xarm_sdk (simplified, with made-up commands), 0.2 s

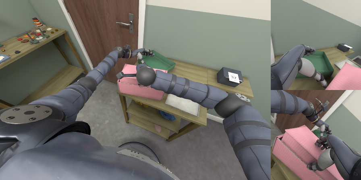R 493 161 151, 20 9 -98, 90 38 22, 68, tips 15 7 125, 21 89 125, 4 90 125, -12 84 122, -27 86 109. L 700 168 129, -1 -82 -57, -94 20 -28, 96, tips 17 16 120, 21 -106 124, 4 -106 125, -13 -107 121, -28 -103 103. Base. Camera 117 29 584, 53 23 -82, 39 -92 0
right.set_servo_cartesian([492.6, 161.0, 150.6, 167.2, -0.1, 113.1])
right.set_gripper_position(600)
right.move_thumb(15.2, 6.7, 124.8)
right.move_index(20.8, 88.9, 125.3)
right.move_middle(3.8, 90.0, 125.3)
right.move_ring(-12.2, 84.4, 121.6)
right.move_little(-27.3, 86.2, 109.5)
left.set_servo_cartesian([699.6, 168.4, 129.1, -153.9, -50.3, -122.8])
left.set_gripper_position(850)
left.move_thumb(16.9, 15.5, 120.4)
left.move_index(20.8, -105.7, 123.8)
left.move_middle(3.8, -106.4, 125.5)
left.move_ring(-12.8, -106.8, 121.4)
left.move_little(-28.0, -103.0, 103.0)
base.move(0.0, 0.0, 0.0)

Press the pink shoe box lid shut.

right.set_servo_cartesian([491.1, 160.5, 148.3, 172.2, -0.1, 113.0])
right.set_gripper_position(455)
right.move_thumb(14.5, 10.4, 124.8)
right.move_index(20.9, 85.3, 126.1)
right.move_middle(3.8, 86.4, 125.3)
right.move_ring(-12.2, 82.4, 121.6)
right.move_little(-27.3, 85.2, 109.5)
left.set_servo_cartesian([699.6, 168.4, 129.2, -154.0, -50.3, -122.8])
left.move_thumb(17.8, 16.9, 119.8)
left.move_index(20.7, -106.6, 123.9)
left.move_ring(-12.9, -107.0, 121.3)
left.move_little(-28.4, -104.0, 101.7)
base.move(0.1, 0.0, 0.0)
